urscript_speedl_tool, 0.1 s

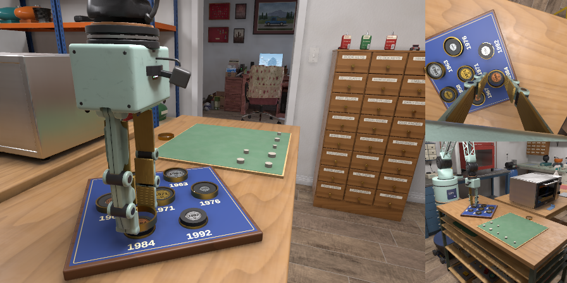R -114 234 373, 0 100 0, -19 0 -98, 55. Base. Camera 1155, 1 31 95, 100 -2 0

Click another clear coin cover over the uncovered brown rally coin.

speedl(in_tool([0.000, 0.000, 0.030, -0.06, -0.07, 0.00]), a=5)
rq_move(189)
set_base([0.000, 0.000, 0.00])
